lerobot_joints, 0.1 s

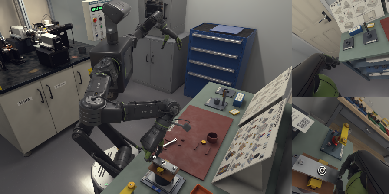R joints 104 83 -112 111 73 -114 153, 313 -505 111, 0 1 -100, -62 -79 -1, 6, tips 17 32 106, 19 60 108, 6 44 63, -10 42 56, -22 42 51. L joints 82 83 -40 137 90 -97 52, 334 302 306, 0 0 -100, -100 0 0, 96, tips 15 12 123, 21 -106 124, 4 -106 125, -13 -107 122, -28 -104 102. Torso joints 439. Base. Camera 376 -1083 775, -13 84 -53, 99 15 -1
{"right_j1.pos": 103.5, "right_j2.pos": 83.1, "right_j3.pos": -112.2, "right_j4.pos": 110.9, "right_j5.pos": 72.9, "right_j6.pos": -114.3, "right_j7.pos": 153.3, "right_grip.pos": 6, "right_thumb_x.pos": 16.7, "right_thumb_y.pos": 31.5, "right_thumb_z.pos": 106.2, "right_index_x.pos": 18.6, "right_index_y.pos": 60.1, "right_index_z.pos": 108.1, "right_middle_x.pos": 6.3, "right_middle_y.pos": 44.5, "right_middle_z.pos": 63.4, "right_ring_x.pos": -10.5, "right_ring_y.pos": 42.3, "right_ring_z.pos": 56.2, "right_little_x.pos": -22.0, "right_little_y.pos": 41.6, "right_little_z.pos": 51.2, "left_j1.pos": 81.6, "left_j2.pos": 83.1, "left_j3.pos": -39.9, "left_j4.pos": 136.9, "left_j5.pos": 90.3, "left_j6.pos": -97.1, "left_j7.pos": 51.6, "left_grip.pos": 100, "left_thumb_x.pos": 15.0, "left_thumb_y.pos": 12.0, "left_thumb_z.pos": 123.1, "left_index_x.pos": 21.1, "left_index_y.pos": -105.7, "left_index_z.pos": 124.2, "left_middle_x.pos": 4.0, "left_middle_y.pos": -106.2, "left_middle_z.pos": 125.3, "left_ring_x.pos": -12.6, "left_ring_y.pos": -106.9, "left_ring_z.pos": 121.5, "left_little_x.pos": -28.2, "left_little_y.pos": -104.4, "left_little_z.pos": 102.2, "t1.pos": 439.2, "forward.pos": 0.0, "left.pos": 0.0, "turn_left.pos": 0.0}

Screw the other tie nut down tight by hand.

{"right_j1.pos": 103.0, "right_j2.pos": 90.6, "right_j3.pos": -110.9, "right_j4.pos": 121.7, "right_j5.pos": 58.0, "right_j6.pos": -107.7, "right_j7.pos": 129.7, "right_grip.pos": 7, "right_thumb_x.pos": 16.8, "right_thumb_y.pos": 31.6, "right_thumb_z.pos": 106.0, "right_index_x.pos": 17.6, "right_index_y.pos": 62.4, "right_index_z.pos": 108.0, "right_middle_x.pos": 6.3, "right_middle_y.pos": 44.5, "right_middle_z.pos": 69.4, "right_ring_x.pos": -10.5, "right_ring_y.pos": 41.3, "right_ring_z.pos": 60.2, "right_little_x.pos": -22.0, "right_little_y.pos": 41.6, "right_little_z.pos": 54.2, "left_j1.pos": 81.6, "left_j2.pos": 83.0, "left_j3.pos": -39.9, "left_j4.pos": 136.9, "left_j5.pos": 90.3, "left_j6.pos": -97.1, "left_j7.pos": 51.6, "left_grip.pos": 100, "left_thumb_x.pos": 15.0, "left_thumb_y.pos": 12.0, "left_thumb_z.pos": 123.1, "left_index_x.pos": 21.1, "left_index_y.pos": -105.6, "left_index_z.pos": 124.2, "left_middle_x.pos": 4.0, "left_middle_y.pos": -106.2, "left_middle_z.pos": 125.3, "left_ring_x.pos": -12.6, "left_ring_y.pos": -106.9, "left_ring_z.pos": 121.5, "left_little_x.pos": -28.2, "left_little_y.pos": -104.3, "left_little_z.pos": 102.2, "t1.pos": 439.2, "forward.pos": 0.0, "left.pos": 0.1, "turn_left.pos": 0.0}
